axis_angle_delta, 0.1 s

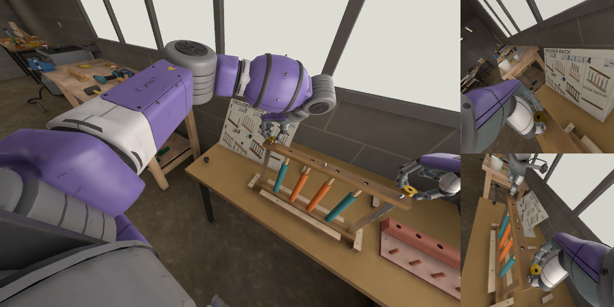R 533 -190 330, 0 0 -100, 64 77 0, 20, tips 15 29 124, 24 63 125, 6 64 125, -10 43 56. L 534 191 316, 0 0 -100, -25 -97 0, 20, tips 15 -28 124, 23 -62 125, 6 -64 125, -10 -43 56. Base. Head 37 44. Camera 87 49 665, 58 43 -70, 60 -80 0

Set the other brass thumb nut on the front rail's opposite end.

right position: 0.0 0.0 0.0; gripper: 0.5; thumb: 0.0 1.4 -0.4; index: 0.0 -0.5 -0.1; middle: 0.0 -0.9 -0.4; ring: 0.0 -0.1 0.1
left position: 0.0 0.0 -0.2; rotation: -0.09 -0.91 -0.41 0.1; gripper: 0.5; thumb: 0.1 -1.3 -0.4; index: -0.1 0.9 -0.3; middle: 0.0 0.6 -0.3; ring: 0.0 0.0 0.0
base: 0.0 0.0 0.0
